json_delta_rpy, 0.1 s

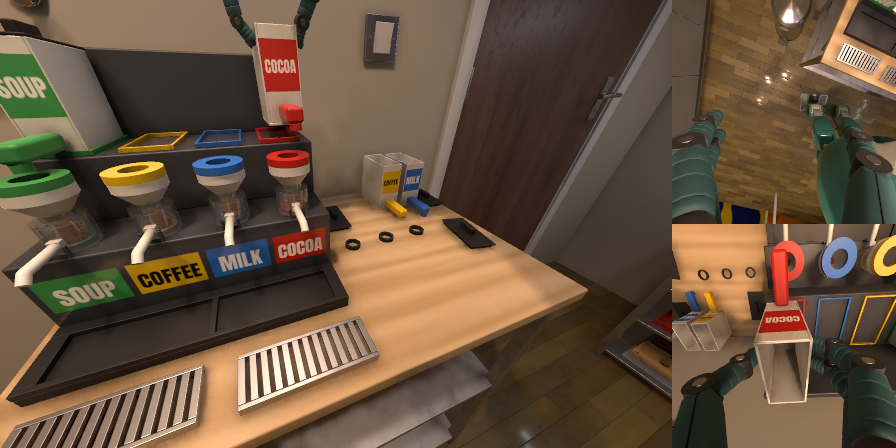R 550 -235 350, 20 -6 -98, 30 96 0, 48, tips 0 -33 145, 12 33 147, -12 33 146. L 266 339 361, 0 0 -100, 0 -100 0, 126, tips 0 75 145, 12 -74 147, -12 -74 147. Base. Head -38 31. Camera 179 -55 285, 67 -52 -52, -61 -79 0

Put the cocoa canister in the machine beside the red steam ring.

{"right": {"position": {"x": 1.2, "y": 0.3, "z": -0.5}, "grip": 0.26}}
